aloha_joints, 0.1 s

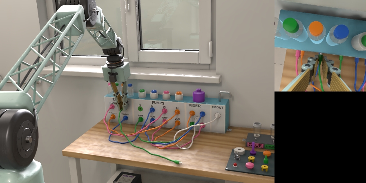R joints -11 65 57 -3 48 13, 1101 198 114, 18 0 -98, -1 -100 0, 13. Torso joints 153. Camera -576 -621 761, 88 38 -29, 38 -92 -6
[-0.194, 1.134, 0.991, -0.052, 0.844, 0.236, 0.07, 0.153]

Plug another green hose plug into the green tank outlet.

[-0.193, 1.152, 0.945, -0.055, 0.854, 0.235, 0.04, 0.153]
